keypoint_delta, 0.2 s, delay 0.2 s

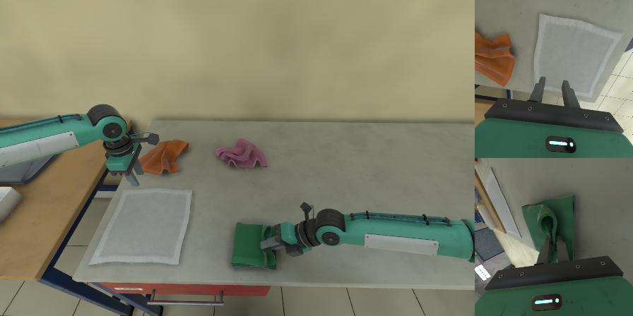R 90 656 258, -71 71 5, 71 71 -5, 12. L -313 515 415, 0 100 0, 0 0 -100, 35. Base. Head 0 46. Camera 1484, 0 72 70, 100 0 0

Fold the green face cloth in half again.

R502498499491492501507508500 L500500500 B500500500
